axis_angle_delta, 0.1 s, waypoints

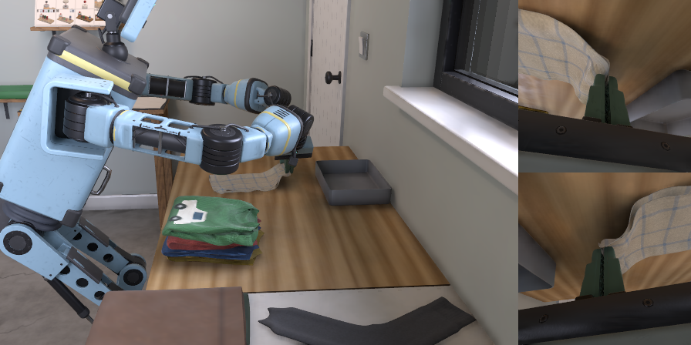R 617 -70 58, 2 50 -87, -100 2 -2, 2. L 620 13 59, 0 -50 -86, 100 -2 1, 3. Base. Camera 268 -1474 602, 17 92 -36, 98 -18 0

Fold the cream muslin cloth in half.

right position: -0.7 0.0 1.2; rotation: -0.91 -0.10 0.40 0.1; gripper: 0.0
left position: -0.8 0.0 1.1; rotation: 0.32 0.75 -0.58 0.8; gripper: 0.5
base: 0.0 0.0 0.0
